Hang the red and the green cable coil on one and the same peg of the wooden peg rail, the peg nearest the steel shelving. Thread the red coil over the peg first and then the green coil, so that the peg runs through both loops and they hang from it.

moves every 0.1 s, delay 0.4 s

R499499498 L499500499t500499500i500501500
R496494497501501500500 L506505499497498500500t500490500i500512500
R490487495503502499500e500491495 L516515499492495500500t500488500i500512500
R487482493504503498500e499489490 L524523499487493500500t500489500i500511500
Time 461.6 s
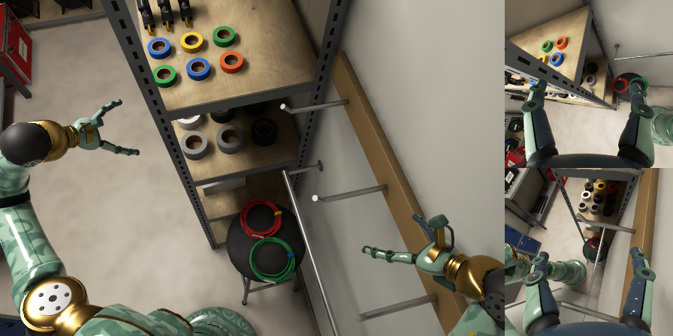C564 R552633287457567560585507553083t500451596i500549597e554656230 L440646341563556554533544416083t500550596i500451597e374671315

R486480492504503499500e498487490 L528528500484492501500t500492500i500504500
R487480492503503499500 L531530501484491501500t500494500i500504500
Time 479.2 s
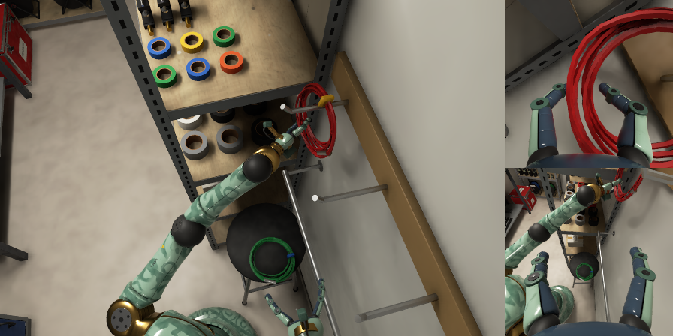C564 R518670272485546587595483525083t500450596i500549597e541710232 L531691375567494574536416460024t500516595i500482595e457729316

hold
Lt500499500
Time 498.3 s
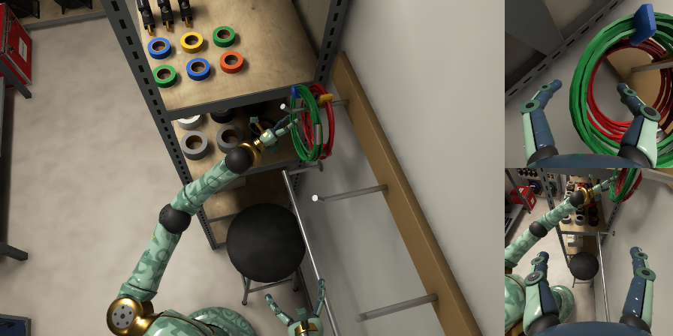C564 R518670272485546587595483525083t500450596i500549597e541710232 L524690377579465551513428432059t500536596i500466597e445739327

L485498495
L470497492
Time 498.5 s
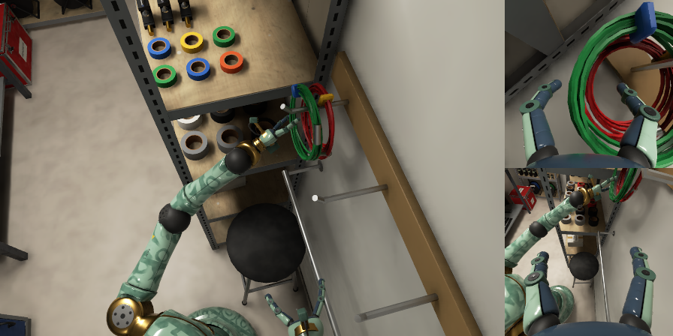C564 R518670272485546587595483525083t500450596i500549597e541710232 L524690376579465551513428432059t500536596i500466597e444740327

L457500489
L453506485498500500500
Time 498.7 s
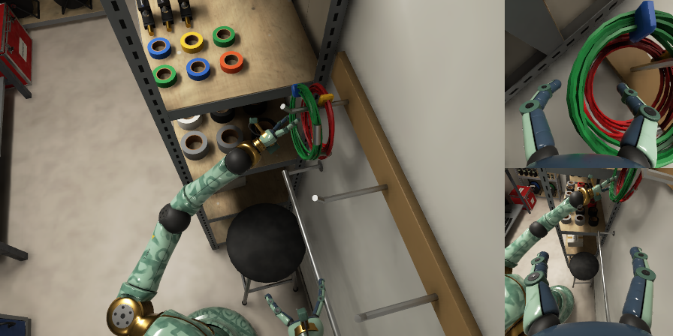C564 R518670272485546587595483525083t500450596i500549597e541710232 L524690376579465551513428432059t500536596i500465597e444740327

L459514480492501504500e460514509
L470519476487501507500e465508504
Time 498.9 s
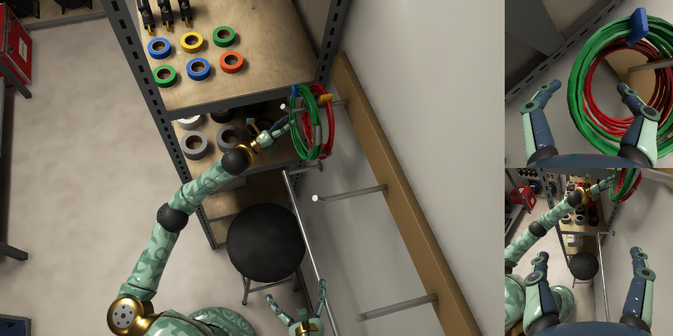C564 R519670271485546587595483525083t500450596i500549597e541710232 L520689375578465551513428432059t500536596i500465597e442741329

L479520476486500508500
L486518480488500508500
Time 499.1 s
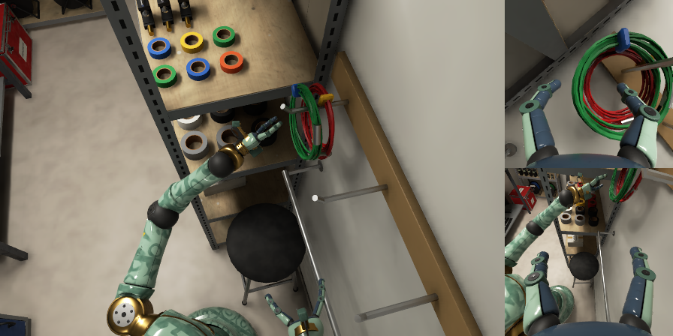C564 R518670272485546587595483525083t500450596i500549597e541710232 L510690373578465552513428432059t500536596i500465597e435745332

L493511488493500505500
hold
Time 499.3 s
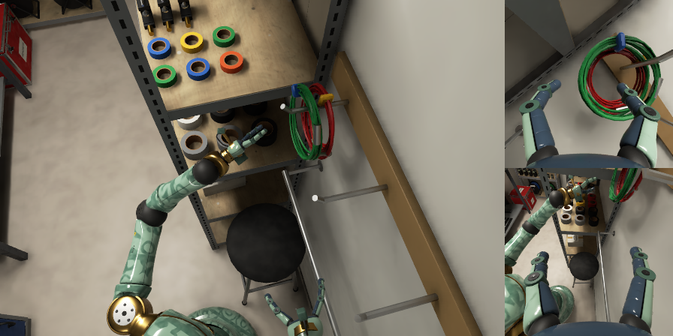C564 R518670272485546587595483525083t500450596i500549597e541710232 L502694369580473554515423438059t500536596i500465597e425749334

hold
hold
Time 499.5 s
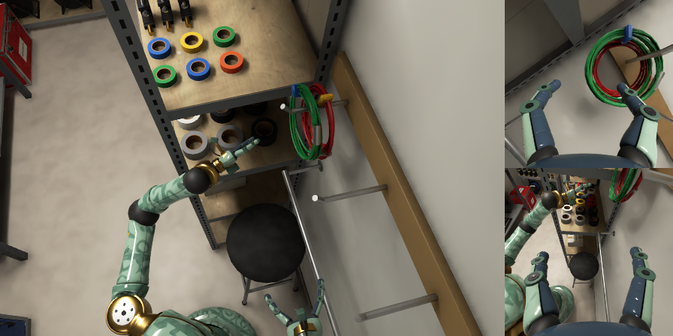C564 R518670271485546587595483525083t500450596i500549597e542710232 L498698364581483556520418446059t500536596i500465597e420749334

hold
hold
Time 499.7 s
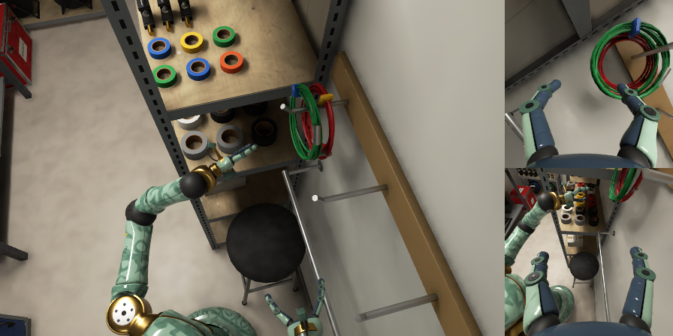C564 R518670272485546587595483525083t500450596i500549597e542710232 L498700362581487557522417449059t500536596i500465597e418750334

L500499499
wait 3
L499499499
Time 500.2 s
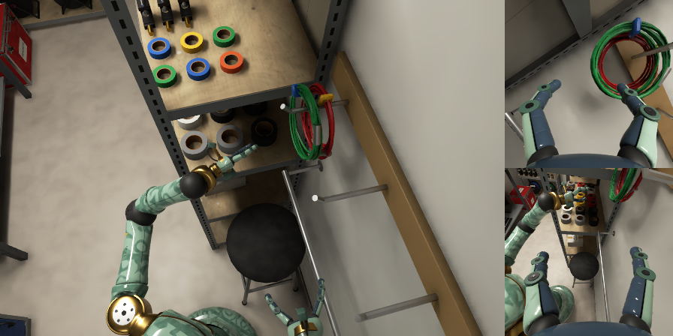C564 R518670272485546587595483525083t500450596i500549597e542710232 L498700362582487557522417449059t500536596i500465597e418750334

hold
hold
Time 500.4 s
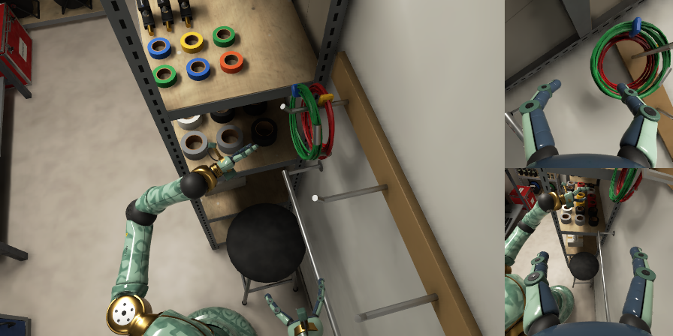C564 R518670272485546587595483525083t500450596i500549597e542710232 L498700362582487557522417449059t500536596i500465597e418750334

hold
hold
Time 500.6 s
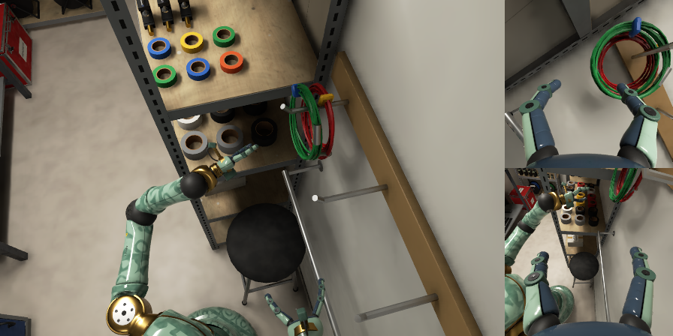C564 R518670272485546587595483525083t500450596i500549597e542710232 L498700362582487557522417449059t500536596i500465597e418750334

hold
hold
